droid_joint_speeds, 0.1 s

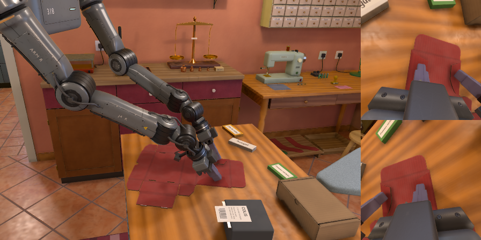R joints 22 -11 -6 44 1 -33 11, 623 -58 24, 54 20 -82, -1 -97 -24, 0. L joints 23 -2 -20 47 -8 -34 31, 620 75 24, 53 -21 -82, -1 -97 24, 0. Torso joints 670. Base. Camera 596 -900 624, -12 90 -42, 99 14 2

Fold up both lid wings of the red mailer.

[-0.07, 0.00, -0.03, 0.19, 0.01, -0.12, 0.00, 1.00, -0.03, 0.00, 0.00, 0.10, 0.00, -0.08, 0.01, 1.00, 0.001, 0.000, 0.000, 0.00]
